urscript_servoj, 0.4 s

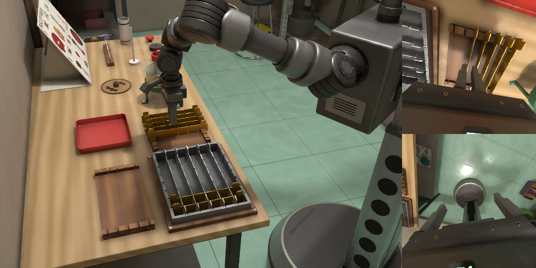R joints 161 8 -124 113 -39 57 -160, 380 -72 333, 0 0 -100, 0 -100 0, 110. L joints -45 134 24 107 -53 20 19, 480 447 76, 0 0 -100, 86 -52 0, 11. Torso joints 599. Camera -356 1223 826, 55 -60 -58, -73 -68 0
servoj([2.8108, 0.1416, -2.1665, 1.9644, -0.6805, 0.9923, -2.7996]) # right
rq_move(0) # right
servoj([-0.7805, 2.3400, 0.4138, 1.8719, -0.9225, 0.3506, 0.3302]) # left
rq_move(229) # left
set_torso([0.599])

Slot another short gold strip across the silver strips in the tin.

servoj([2.8102, 0.1407, -2.1663, 1.9634, -0.6805, 0.9927, -2.7993]) # right
servoj([-0.8344, 2.3324, 0.4101, 1.8644, -0.8872, 0.3086, 0.3278]) # left
